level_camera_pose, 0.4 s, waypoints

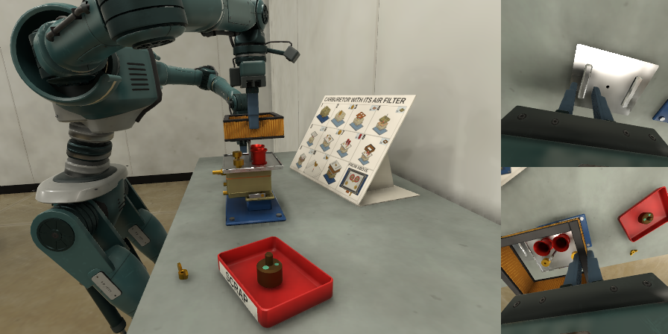R 3 66 631, 0 100 0, 6 0 -100, 11. L -36 245 1025, 0 100 -1, 9 -1 -100, 28. Base. Camera 295, -1 25 97, 100 5 0
R501516408500600500506500400011 L491561506500600499509499400028 B500500500

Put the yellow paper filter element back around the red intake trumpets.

R499528410499600501507501400009
